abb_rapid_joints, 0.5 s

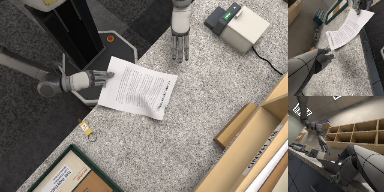R joints -34 23 -25 107 -42 37 59, 307 -105 32, 43 71 -55, 54 29 79, 24, tips 14 23 134, 16 78 135, 7 47 80, -11 43 71. L joints 50 70 -97 140 12 -55 47, 429 205 85, 12 25 -96, -58 81 14, 40, tips 30 -105 101, 29 -155 104, 4 -166 110, -19 -157 105. Torso joints 850. Camera 623 -233 953, -15 17 -97, 75 66 -1
T_ROB_R: MoveAbsJ [-34.3,23.0,-25.0,106.6,-42.5,36.9,59.0], vmax, fine, tool0;
T_ROB_R: g_MoveTo 23.6;
T_ROB_R: Set_thumb [14.0,22.8,134.1];
T_ROB_R: Set_index [16.0,78.3,134.9];
T_ROB_R: Set_middle [6.8,46.8,80.2];
T_ROB_R: Set_ring [-10.5,43.3,71.4];
T_ROB_L: MoveAbsJ [50.5,70.3,-96.7,140.4,11.9,-54.7,47.1], vmax, fine, tool0;
T_ROB_L: g_MoveTo 39.9;
T_ROB_L: Set_thumb [30.4,-104.5,101.2];
T_ROB_L: Set_index [29.2,-155.4,104.3];
T_ROB_L: Set_middle [4.4,-165.9,110.1];
T_ROB_L: Set_ring [-19.0,-156.8,105.2];
Set_torso [849.6];

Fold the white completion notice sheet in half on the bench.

T_ROB_R: MoveAbsJ [-34.0,23.1,-25.2,107.0,-42.7,36.2,59.5], vmax, fine, tool0;
T_ROB_R: g_MoveTo 16.2;
T_ROB_R: Set_thumb [15.0,28.9,134.1];
T_ROB_R: Set_index [16.0,74.6,134.9];
T_ROB_R: Set_middle [6.7,47.6,80.3];
T_ROB_R: Set_ring [-10.6,43.9,70.8];
T_ROB_L: g_MoveTo 39.8;
T_ROB_L: Set_thumb [30.8,-104.5,100.6];
T_ROB_L: Set_index [29.3,-155.0,104.8];
T_ROB_L: Set_middle [4.4,-165.1,110.9];
